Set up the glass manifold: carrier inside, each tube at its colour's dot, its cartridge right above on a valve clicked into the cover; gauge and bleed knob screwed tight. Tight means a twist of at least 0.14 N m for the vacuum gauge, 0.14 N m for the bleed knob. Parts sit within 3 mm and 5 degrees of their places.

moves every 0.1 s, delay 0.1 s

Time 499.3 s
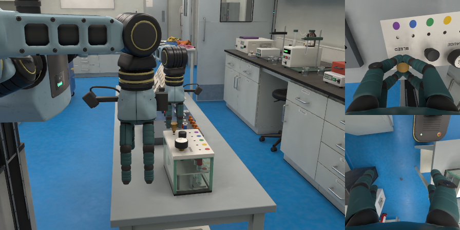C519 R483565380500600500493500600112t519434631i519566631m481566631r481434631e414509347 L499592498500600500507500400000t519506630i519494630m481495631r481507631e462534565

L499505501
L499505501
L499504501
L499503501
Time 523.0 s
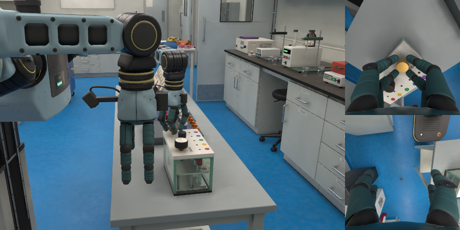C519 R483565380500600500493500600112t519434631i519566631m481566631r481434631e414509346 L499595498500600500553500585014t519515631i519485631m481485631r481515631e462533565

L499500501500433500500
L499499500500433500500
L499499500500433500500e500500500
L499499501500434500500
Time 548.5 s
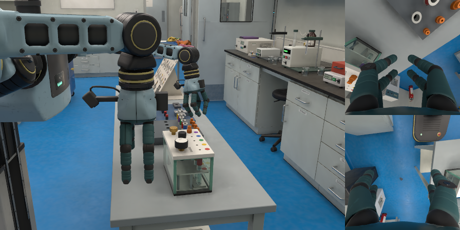C519 R483565380500600500493500600112t519434631i519566631m481566631r481434631e414509346 L523598546517597481560505580021t518518631i519481631m481482631r481518631e443534585

L509530556504482500500
L507528546504486500500
L505523534503490500500
L503518522
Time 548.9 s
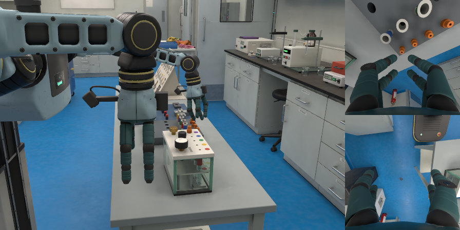C519 R483565380500600500493500600112t519434631i519566631m481566631r481434631e414509346 L526608565519598489542502591021t518518631i519481631m481482631r481518631e443537585

L501514513501496499500
L500510507
L500506504
L500503501501499500500
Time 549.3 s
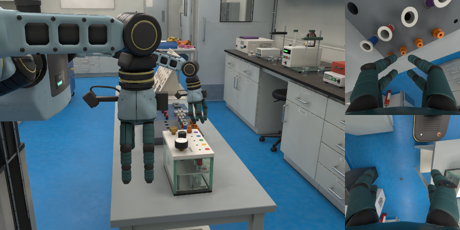C519 R483565380500600500493500600112t519434631i519566631m481566631r481434631e414509346 L527614571519598492537501593021t518518631i519481631m481482631r481518631e443539585

L499501500
hold
hold
hold
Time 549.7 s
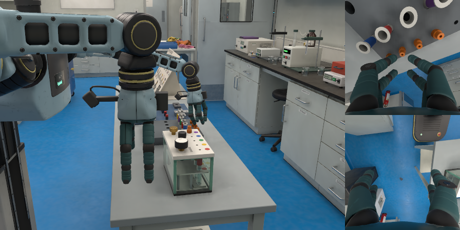C519 R483565380500600500493500600112t519434631i519566631m481566631r481434631e414509346 L527615572519598493536500593021t518518631i519481631m481482631r481518631e444539584

hold
hold
hold
L499499499
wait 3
L500503500
L500507500
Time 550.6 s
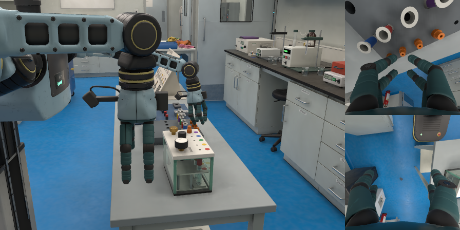C519 R483565380500600500493500600112t519434631i519566631m481566631r481434631e414509346 L527615571519598493536500593021t518518631i519481631m481482631r481518631e444539584

L500510499
L499510499
L499508500
L499506500
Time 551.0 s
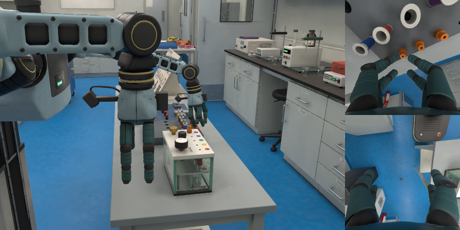C519 R483565380500600500493500600112t519434631i519566631m481566631r481434631e414509346 L528618571519598493536500593021t518518631i519481631m481482631r481518631e444541584

hold
hold
hold
hold
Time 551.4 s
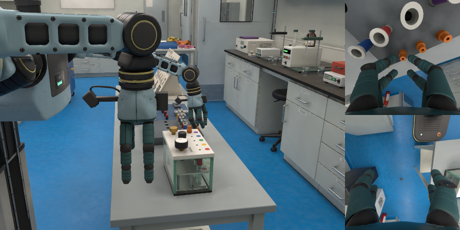C519 R483565380500600500493500600112t519434631i519566631m481566631r481434631e414509346 L528619571519598493536500593021t518518631i519481631m481482631r481518631e445541583

Lt500495500i500505500m500504500r500496500
hold
Lt500495500i500505500m500504500r500496500
Lt500496500i500505500m500505500r500496500
Lt500499500i500502500m500501500r500499500
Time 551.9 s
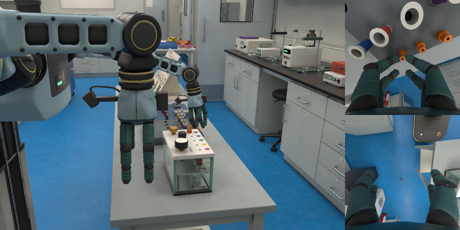C519 R483565380500600500493500600112t519434631i519566631m481566631r481434631e414509346 L528619571519598493536500593011t518513631i519486631m481486631r481514631e445541583

Lt500496498i500506498m500506498r500494498
L499496500t500496498i500506497
L499489500t500495498i500507497m500505498r500494498
L499478500
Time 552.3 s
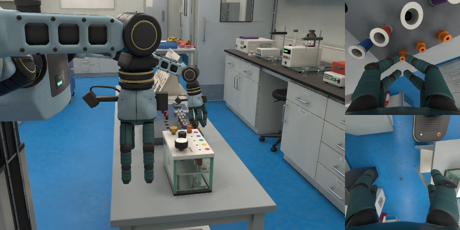C519 R483565380500600500493500600112t519434631i519566631m481566631r481434631e414509346 L528619571519598493536500593007t518512631i519488631m481491629r481509629e445541583

L498466499500501500500
L498454493500504500500e495482506
L497444484500507500500e496479505
L496440469500511500500e500478502
